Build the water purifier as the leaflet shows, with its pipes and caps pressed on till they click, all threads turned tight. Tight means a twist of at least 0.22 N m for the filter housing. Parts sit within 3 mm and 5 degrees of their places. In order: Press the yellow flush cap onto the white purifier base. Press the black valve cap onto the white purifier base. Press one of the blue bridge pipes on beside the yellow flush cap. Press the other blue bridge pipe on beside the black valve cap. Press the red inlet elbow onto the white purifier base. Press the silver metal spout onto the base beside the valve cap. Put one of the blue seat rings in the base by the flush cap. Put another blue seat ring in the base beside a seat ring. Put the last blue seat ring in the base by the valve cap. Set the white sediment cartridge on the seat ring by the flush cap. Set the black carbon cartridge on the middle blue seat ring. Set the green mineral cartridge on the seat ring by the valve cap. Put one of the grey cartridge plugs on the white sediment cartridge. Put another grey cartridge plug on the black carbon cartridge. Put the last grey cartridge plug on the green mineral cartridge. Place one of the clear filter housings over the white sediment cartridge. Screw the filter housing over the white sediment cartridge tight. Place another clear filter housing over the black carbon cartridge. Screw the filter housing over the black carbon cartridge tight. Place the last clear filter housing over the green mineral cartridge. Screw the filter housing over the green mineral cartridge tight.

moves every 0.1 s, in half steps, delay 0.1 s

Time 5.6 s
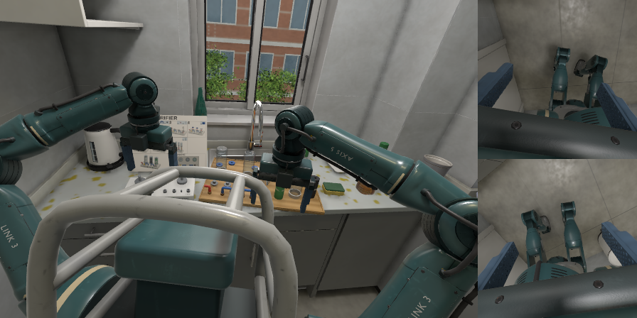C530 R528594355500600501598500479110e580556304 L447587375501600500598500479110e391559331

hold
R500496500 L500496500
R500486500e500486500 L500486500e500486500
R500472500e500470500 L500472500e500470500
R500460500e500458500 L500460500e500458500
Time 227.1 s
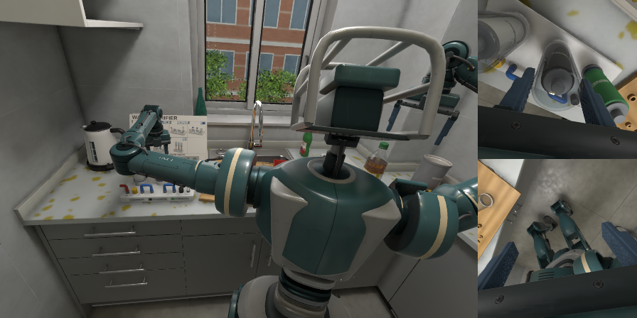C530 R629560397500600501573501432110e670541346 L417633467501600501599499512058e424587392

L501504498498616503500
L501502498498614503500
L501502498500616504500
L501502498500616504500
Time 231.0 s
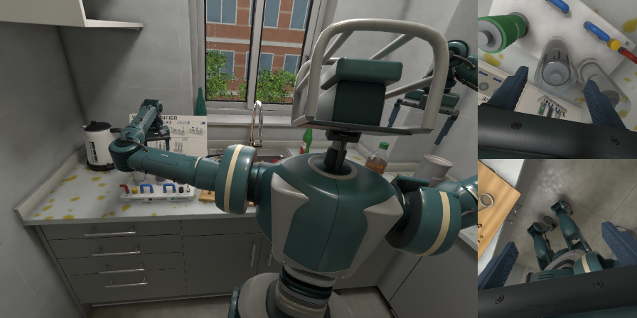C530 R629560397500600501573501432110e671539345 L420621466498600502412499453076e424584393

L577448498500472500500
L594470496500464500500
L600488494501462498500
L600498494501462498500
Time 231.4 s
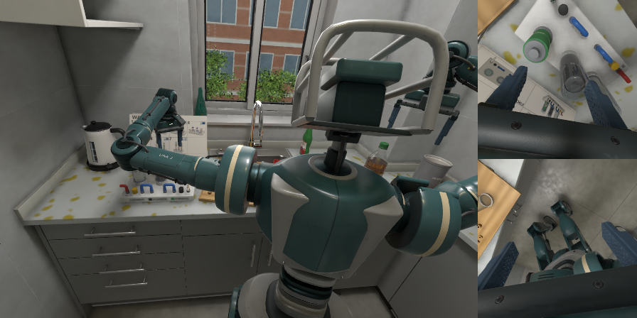C530 R629560397500600501573501432110e671539345 L437616466498600502424499435076e425585396

L600504494501462498500
L601506495499462497500
L601506495499462497500
L600506494500462500500
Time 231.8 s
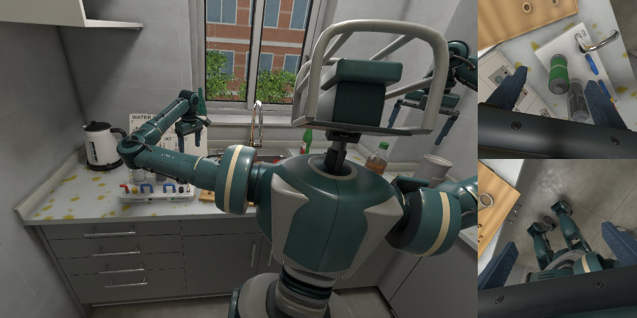C530 R629560397500600501573501432110e671539345 L461617465498600501447500415076e427587402

L600506494500462500500
L599506496501462498500
L601506495501460498500e531512554
L601506495501460498500
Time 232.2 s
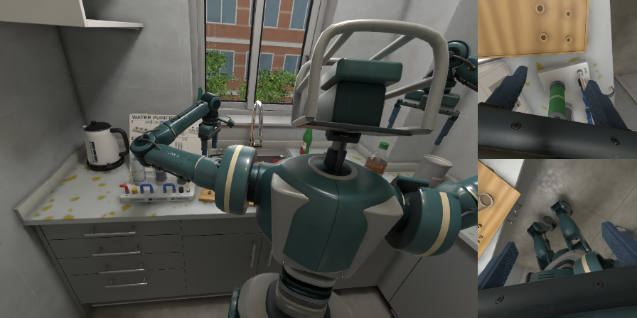C530 R629560397500600501573501432110e671539345 L480618464498600501470500405076e433590413

L600506494501462498500e543504559
L600506494499462497500e545492558
L600506494501462498500e546478553
L599506496500462500500e550476554
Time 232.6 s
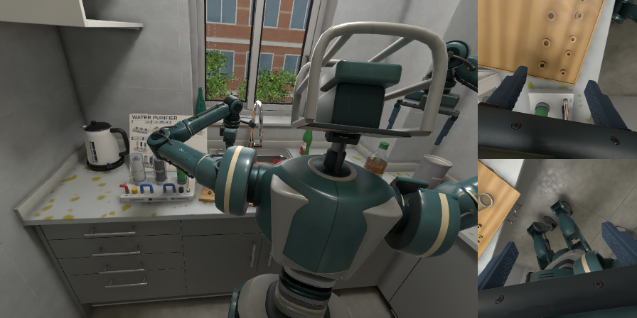C530 R629560397500600501573501432110e671540345 L501619463499600501497501400076e442589425

L601506495501462498500e558476556
Re498500499 L600506494501460498500e564478553
L600506494501460498500e566486549
L601506495501462498500e575482547
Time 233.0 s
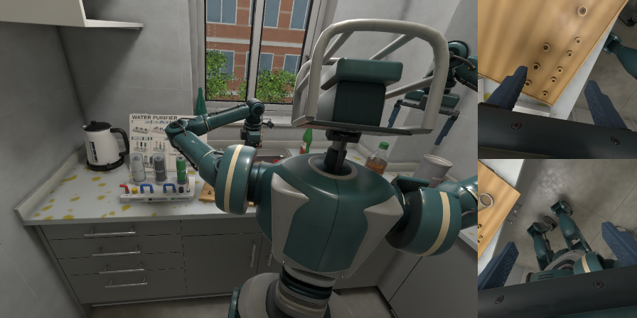C530 R629560397500600501573501432110e671539345 L522621462499600501526501403076e456585437

L600506494500462500500e578474542
L600506494500462500500e582478537
L597504495501462498500
L599506496501462498500
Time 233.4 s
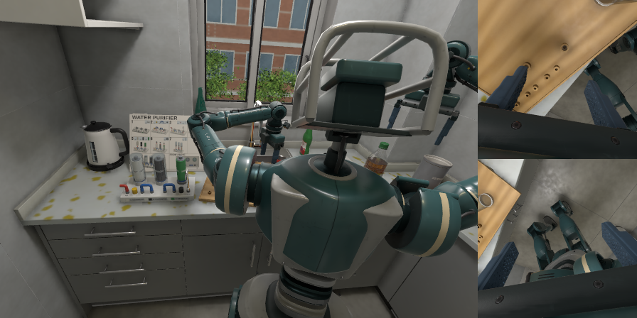C530 R629560397500600501573501432110e671539345 L543622462498600500551501414076e473581445

L599508496501462498500
L598512493501464498500
L595518494501464498500
L590524496501466498500
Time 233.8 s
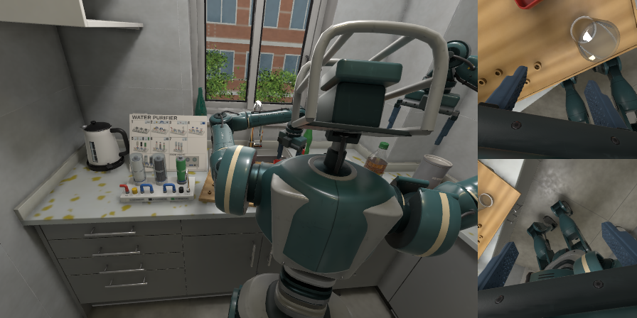C530 R629560397500600501573501432110e671539345 L567625461498600499575501434076e493581449

L571532497501472498500
L548536497503482499500e539508499
L523524499501492498500
L506508501501498498500
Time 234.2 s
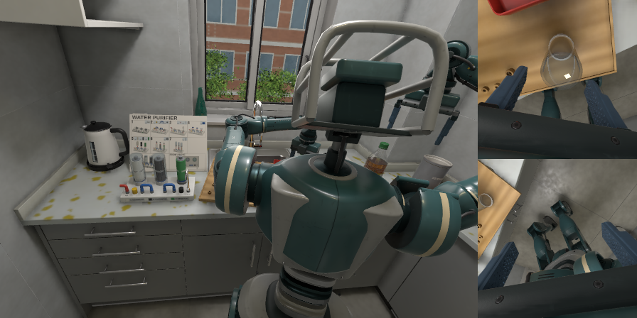C530 R629560397500600501573501432110e671539345 L576631460499600500582501443076e503583449

hold
hold
L502522501
L502542501
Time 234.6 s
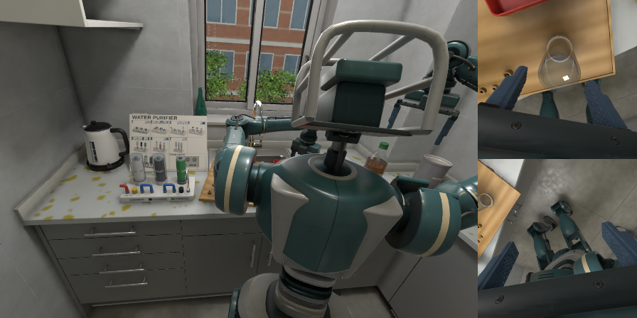C530 R629560397500600501573501432110e671539345 L576634461499600500582501443076e503584449

L502546501
L500532500
L500516500
hold
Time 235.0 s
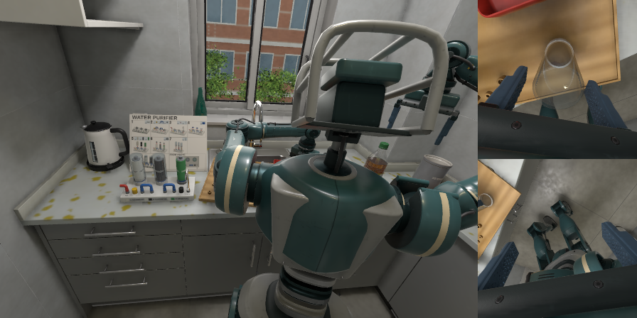C530 R629560397500600501573501432110e671539345 L576639461499600500582501443076e503587449

hold
L500500500500500500471
hold
hold
hold
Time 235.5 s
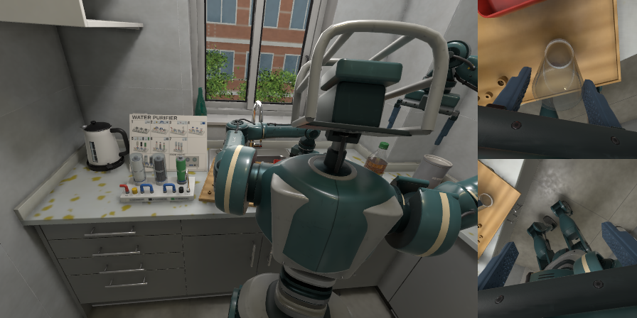C530 R629560397500600501573501432110e671539345 L576639461499600500582501443059e503587449

hold
hold
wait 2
L490480501500496500500
L476458502500490500500
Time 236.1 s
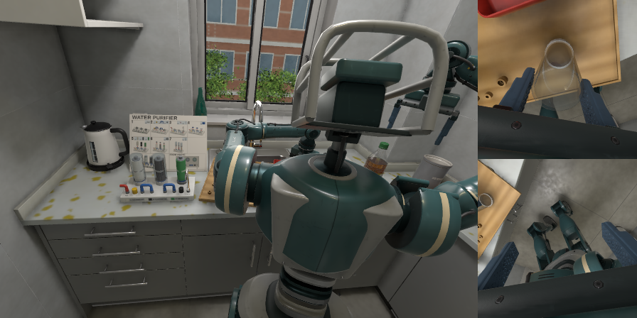C530 R629560397500600501573501432110e671539345 L575638461499600500583501444058e502587449

L449446505501478498500
L424448505500468500500
L411454507500464500500e419478493
L409460506500464500500e417478488
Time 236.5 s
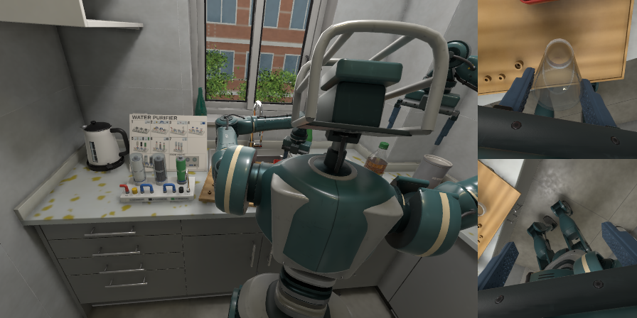C530 R629560397500600501573501432110e671539345 L559626462500600501593501465058e489582449

L409464506500464500500e416482482
L409468506500464500500
L408470508500462500500
L407470507499462502500
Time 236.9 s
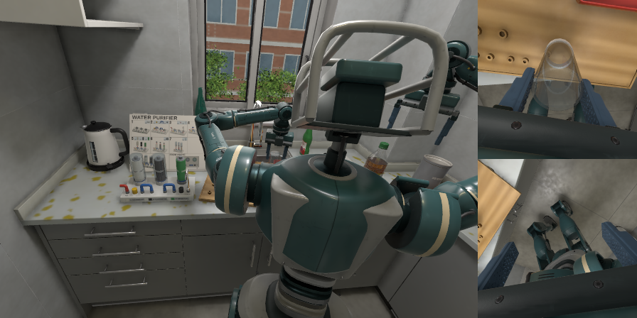C530 R629560397500600501573501432110e671539345 L539620463500600501600500491058e471580444

L405468506500462500500
L407470505500464500500
L407470507500462500500
L407470507499462502500e438488456
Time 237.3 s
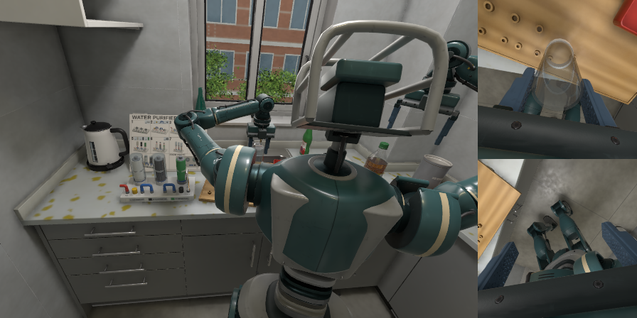C530 R629560397500600501573501432110e671539345 L519613464500600500598500519058e455579436

L407470507500462500500
L407468507502462501500
L407468507502462501500
L407470507500462500500
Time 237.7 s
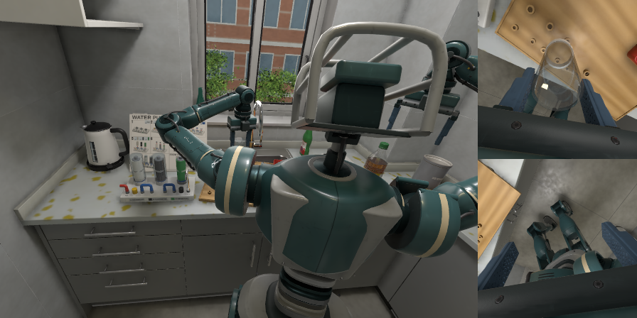C530 R629560397500600501573501432110e671540345 L501607465500600501591500542058e444578426

L408470508500464500500
L407470507500462500500
L409470506502462501500e468496459
L407470507502462501500e473484459
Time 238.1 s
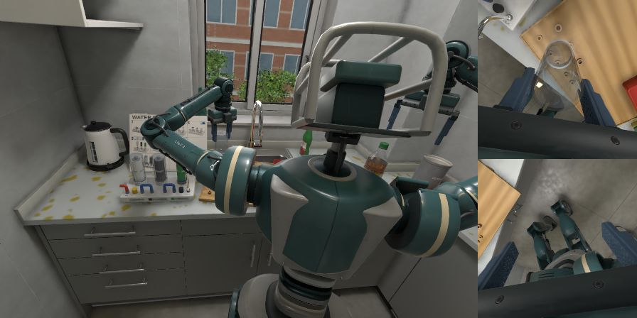C530 R629560397500600501573501432110e671539345 L479600466500600501573499568058e436578417

L407470507500464500500e475476456
L409470506500464500500e477474455
L409472506502464501500e484472463
L409474506502462501500e486476467
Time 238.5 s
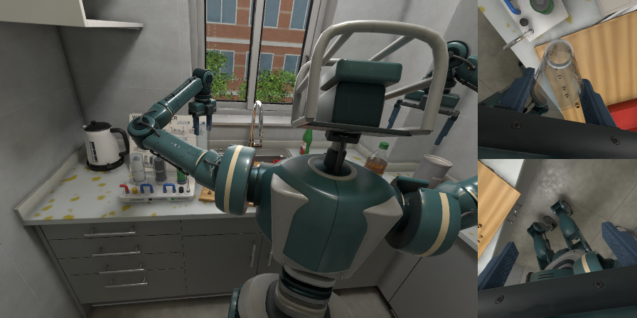C530 R629560397500600501573501432110e671539345 L462595467500600501556499583058e431573408

L409480506502464501500e489484471
L414488506502466501500e492486477
L432504507500472500500
L453516506499480502500
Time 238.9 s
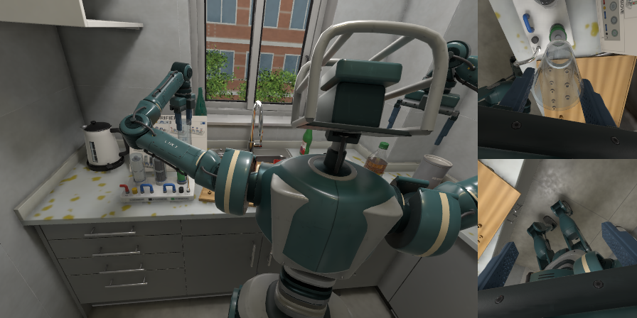C530 R629560397500600501573501432110e671539345 L444594469501600501532499595058e429571403

L476516502499490502500
L493506501
hold
hold
hold
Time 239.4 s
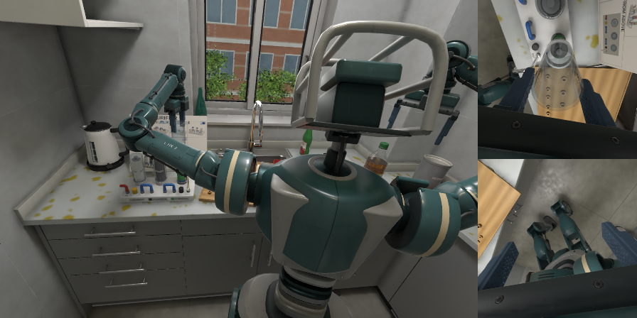C530 R629560397500600501573501432110e671539345 L442596469500600501530499595058e428572402

hold
L499510502498500499500
L497520505496500500500
L497528505496500500500
L500530504
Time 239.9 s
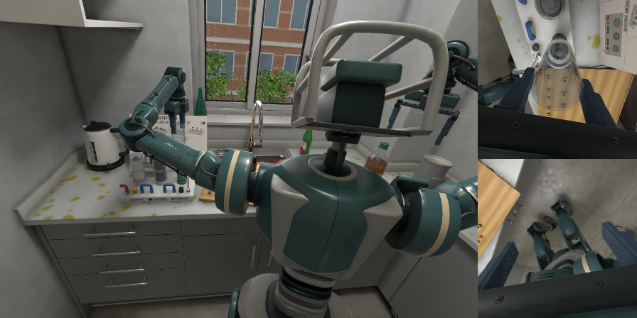C530 R629560397500600501573501432110e671539345 L441600470500600498530502595058e429573403

L500538500
L500548500
L500566500
L499582502
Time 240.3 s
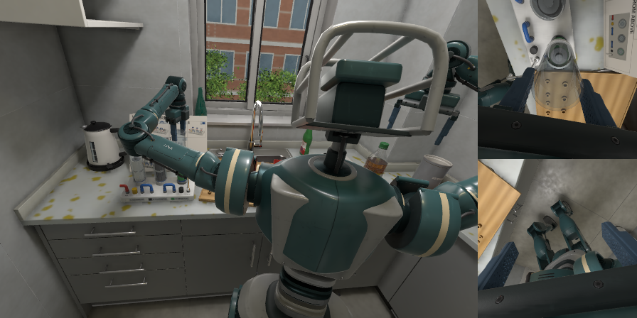C530 R629560397500600501573501432110e671539345 L441610470500600498530502595058e427578401

L497590501
L498586499
L500568500
L500550500
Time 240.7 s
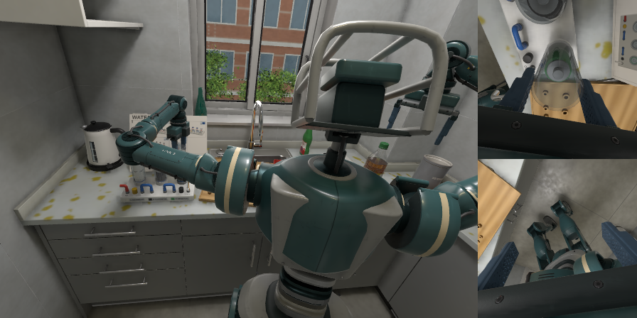C530 R629560397500600501573501432110e671539345 L441628470500600498529502596058e426583399

L500536500
L500526500
L500512500
L498510499498500499500
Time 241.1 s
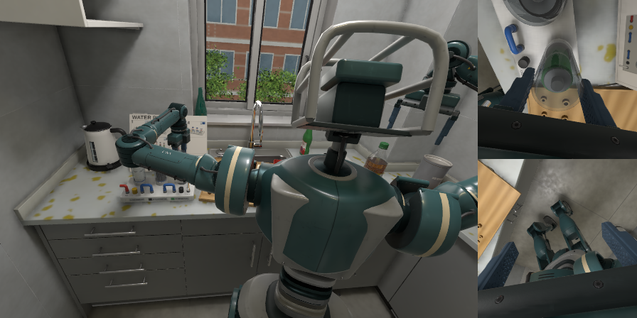C530 R629560397500600501573501432110e671539345 L441632470500600499529501596058e425584398

L498510499
hold
L501508498
L499494497
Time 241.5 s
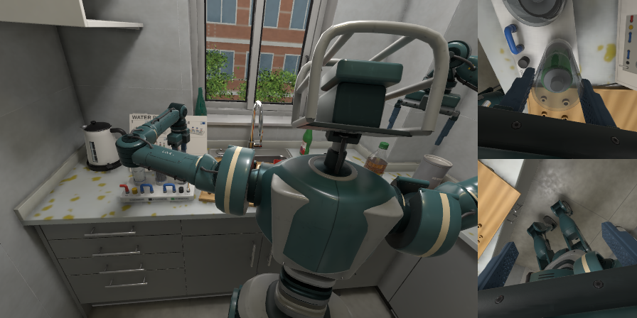C530 R629560397500600501573501432110e671539345 L441632470500600499529501596058e426584398

L499476497
L500460500
L502454501
L502454501
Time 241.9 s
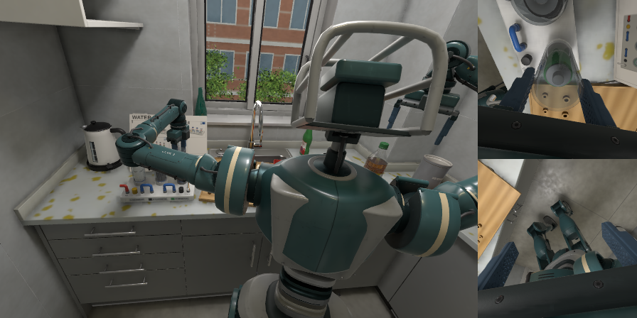C530 R629560397500600501573501432110e671539345 L441626470501600498529502596058e426583399

L500456500
L501456498
L501456498
L502456501
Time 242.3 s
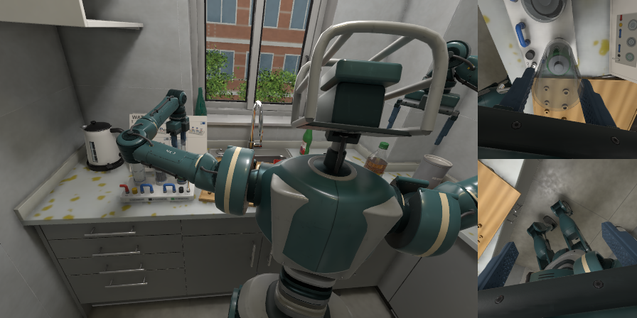C530 R629560397500600501573501432110e671539345 L441616470501600498530502596058e426581400

L502456501
L501458498
L501458498
L500456500
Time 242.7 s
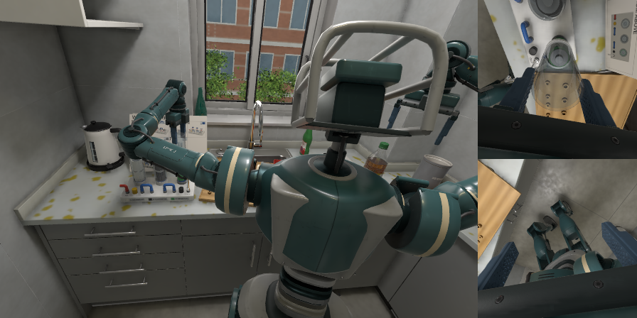C530 R629560397500600501573501432110e671539345 L441607470501600498530502595058e427578402

L502456501
L502460501
L500466500
L498478499
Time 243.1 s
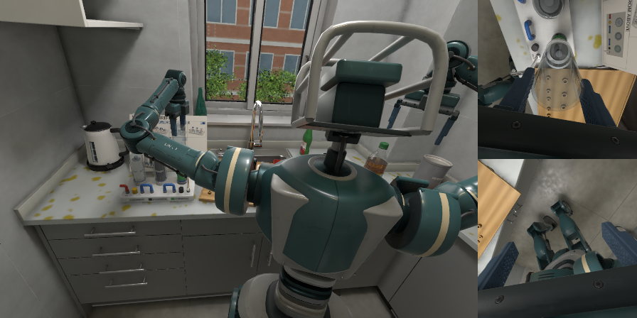C530 R629560397500600501573501432110e671539345 L441598470501600498530502595058e429574404

L500490500
hold
hold
L501508498503500502500
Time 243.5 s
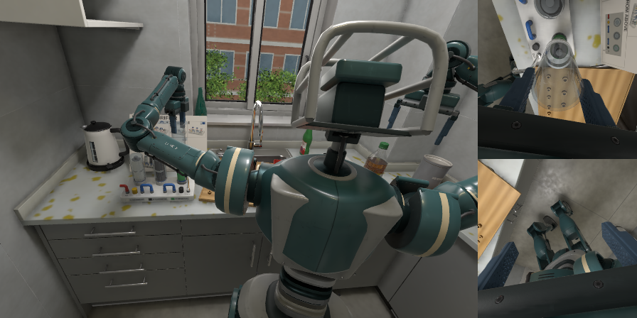C530 R629560397500600501573501432110e671539345 L441598470501600498530502595058e429574404

L502516497506500501500
L502524497
L501530498
L500542500
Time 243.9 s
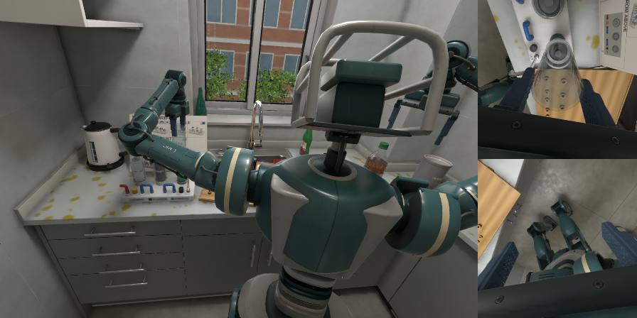C530 R629560397500600501573501432110e671539345 L442603469500600501530499595058e428577402

L497554501
L497568501
L497580501
L500586500
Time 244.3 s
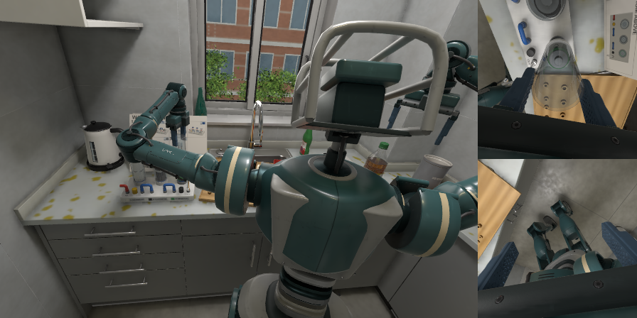C530 R629560397500600501573501432110e671539345 L441619469500600501529500596058e426582399

L500582500
L500566500
L500546500
L500532500
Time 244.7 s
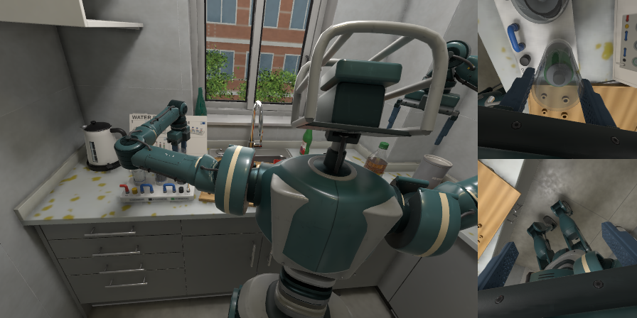C530 R629560397500600501573501432110e671539345 L441631469500600501529499596058e425585397

L500522500
L500516500
hold
hold
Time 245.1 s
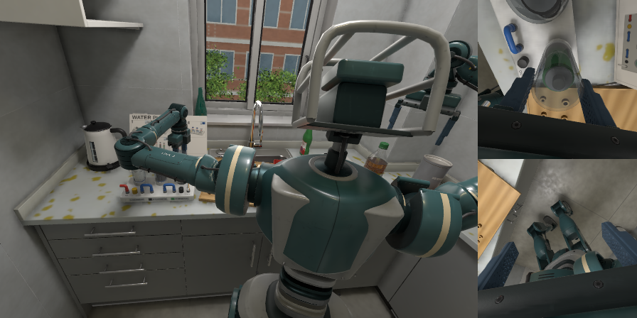C530 R629560397500600501573501432110e671539345 L441632470500600501529499596058e425585397

hold
L497498498
L497480498
L498462499
L501454498
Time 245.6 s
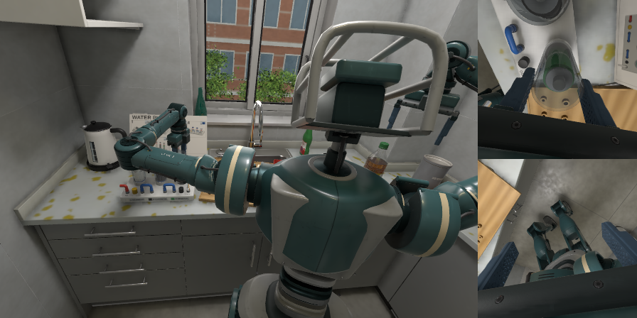C530 R629560397500600501573501432110e671539345 L441630469500600501529499596058e425585397

L503456499
L502456501
L500454500
L501456498
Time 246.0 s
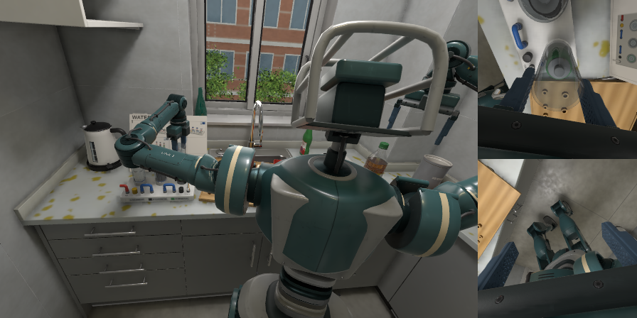C530 R629560397500600501573501432110e671539345 L441619469500600501529499596058e426583399

L501458498
L500458500
L500456500
L502456501
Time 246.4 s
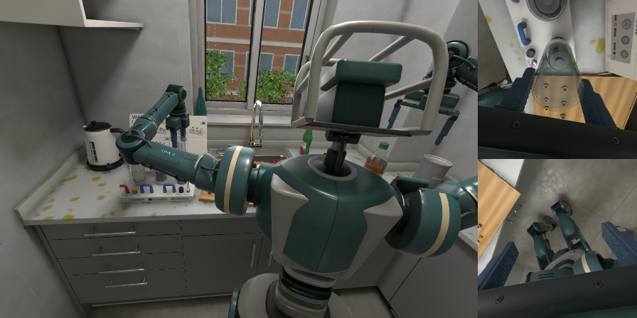C530 R629560397500600501573501432110e671539345 L441611469500600501529499596058e427581400

L503456499
L503456499e506476506
L500460500
L500464500
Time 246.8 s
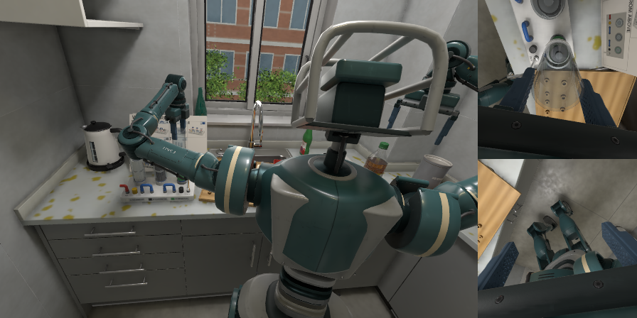C530 R629560397500600501573501432110e671539345 L442601469500600501530499595058e428577402

L502480501
L502492501
hold
hold
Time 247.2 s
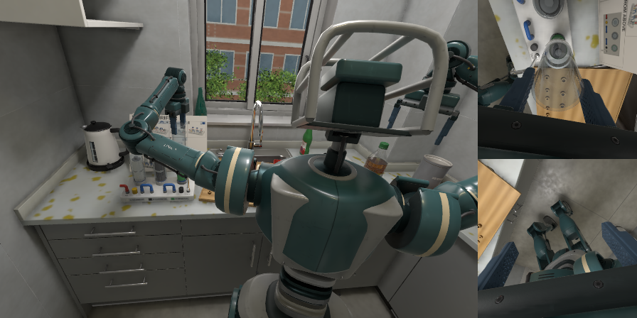C530 R629560397500600501573501432110e671539345 L442598469500600501530499595058e428575403

L500510500501500498500
L501522498499500497500
L499528497
L498534499
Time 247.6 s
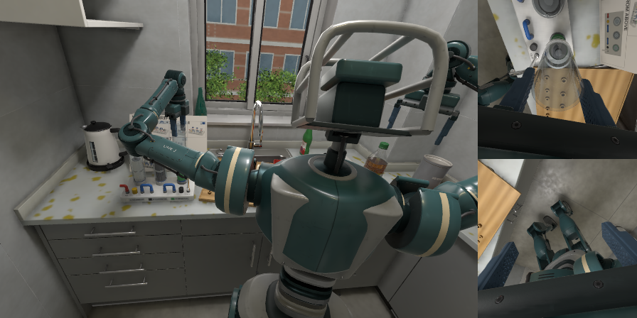C530 R629560397500600501573501432110e671539345 L442602469501600500530499595058e428577402

L500548500
L502564501
L500576500
L499580502
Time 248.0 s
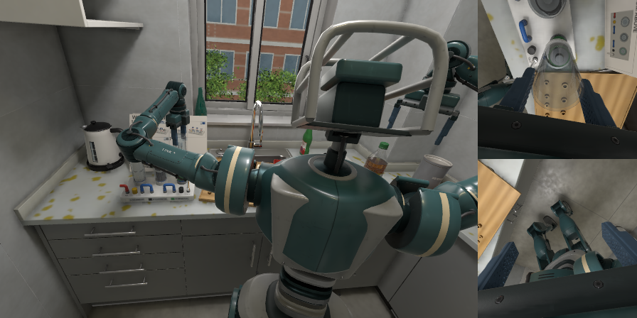C530 R629560397500600501573501432110e671539345 L442617469501600500530499596058e426582399

L500576500
L500566500
L500548500
L500532500
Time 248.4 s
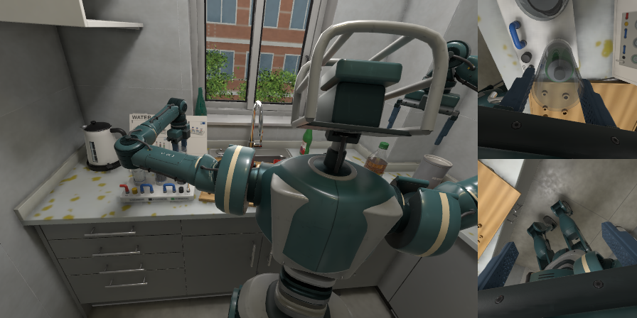C530 R629560397500600501573501432110e671539345 L442630469501600500529499596058e425585397

L500516500
hold
hold
hold
L502504501
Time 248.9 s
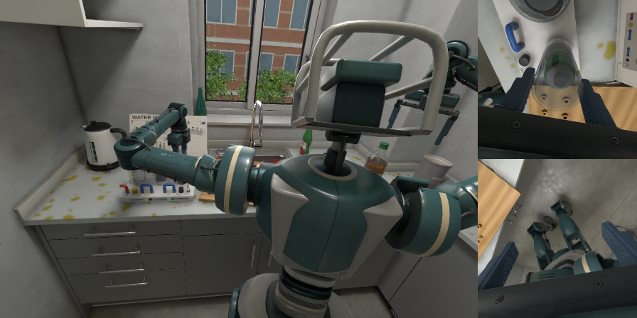C530 R629560397500600501573501432110e671539345 L442631469501600500529499596058e425585397

L501510503
L501512503
L500512500
hold
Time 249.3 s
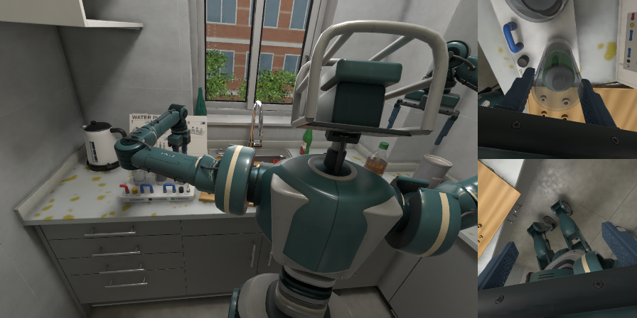C530 R629560397500600501573501432110e671539345 L441633470501600500529500596058e425585397

hold
L501506498501500498500
hold
L501506498501502498500
L501506498501514498500
L501506498501534498500
L501506498501564498500
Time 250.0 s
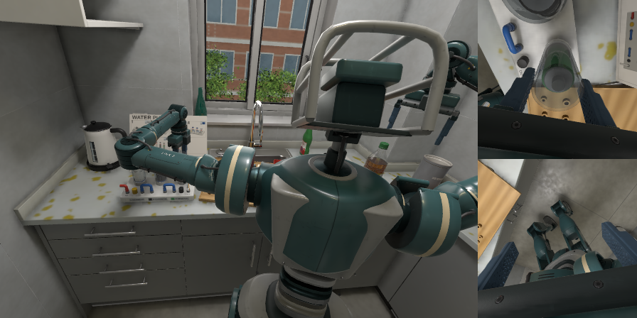C530 R629560397500600501573501432110e671539345 L441633469501600500540499592058e425585397

L501504498501592498500
L503504499501606498500
L503504499500610500500
L503504499500610500500
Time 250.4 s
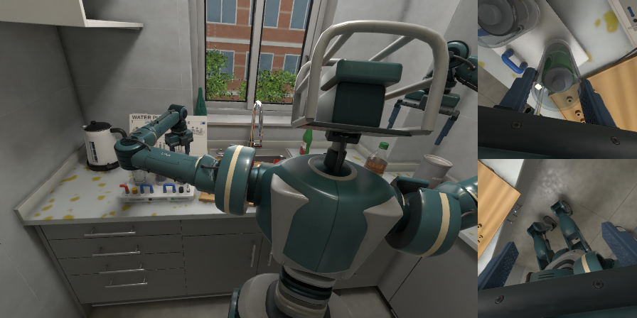C530 R629560397500600501573501432110e671539345 L441633469501600501590499544058e425586397

L503504499500610500500
L504504500500608500500
L504504500500608500500
L504504500500610500500
